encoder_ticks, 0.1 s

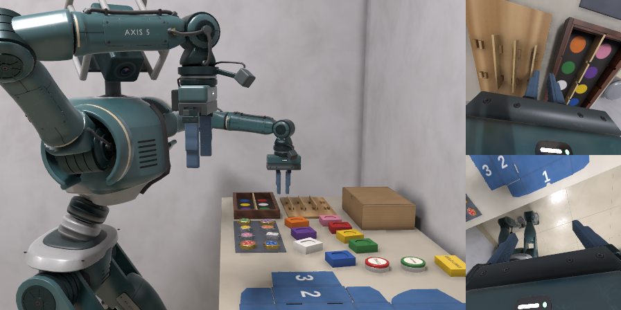R joints 7 126 18 118 134 -93 32, 306 -326 1113, 0 0 -100, 0 -100 0, 110. L joints 92 75 -97 93 91 -85 -64, 441 444 869, 0 -1 -100, -99 -13 1, 17. Torso joints 329. Base. Camera 463 -1136 1246, -12 98 -16, 99 12 -1
2127,3486,2253,3387,3569,994,2417,110,3095,2897,942,3107,3085,1085,1320,17,329,0,0,2048

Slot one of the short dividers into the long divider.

2128,3486,2253,3388,3569,994,2417,110,3081,2852,947,3049,3082,1094,1307,17,329,0,0,2048
